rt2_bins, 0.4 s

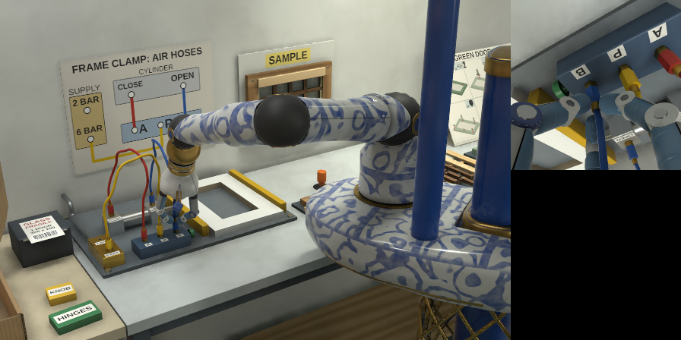R 524 166 883, 30 -15 -94, 95 9 29, 11, tips 0 -14 146, 11 6 145, -12 6 146. Base. Camera -359 1292 1587, 47 -80 -38, -87 -50 -2

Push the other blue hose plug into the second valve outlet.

0 128 128 128 128 128 128 211 128 127 128 130 129 128 127 129 128 128 128 128
